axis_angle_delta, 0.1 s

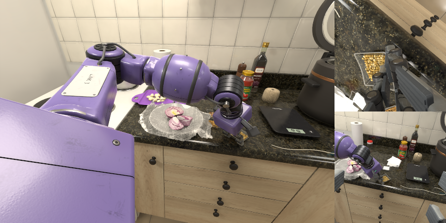R 413 -69 391, 57 77 -29, 78 -62 -10, 128. L 621 283 30, 48 2 -87, -87 -3 -48, 2. Camera 169 74 413, 47 70 -54, 83 -56 0

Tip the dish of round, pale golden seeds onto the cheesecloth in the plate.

right position: 0.0 0.0 0.0
left position: 0.0 0.0 2.1; rotation: 0.32 -0.92 0.25 0.6; gripper: 0.0
